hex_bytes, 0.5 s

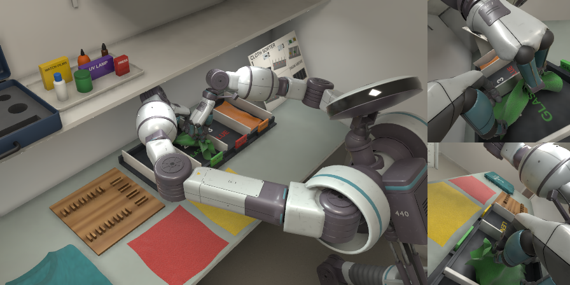R -27 1033 1306, 0 100 0, -67 0 -75, 0, tips 19 48 155, 31 60 154, 6 63 154. L -119 1059 1373, 0 100 0, -66 0 -75, 43, tips 21 -26 153, 30 -89 155, 6 -89 155. Base. Camera 1131, 1 63 78, 100 -2 0

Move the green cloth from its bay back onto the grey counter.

800800800800800800FFF80080080080080080080080080084F7F9944800800800A3A800800800800800800800800800800800800
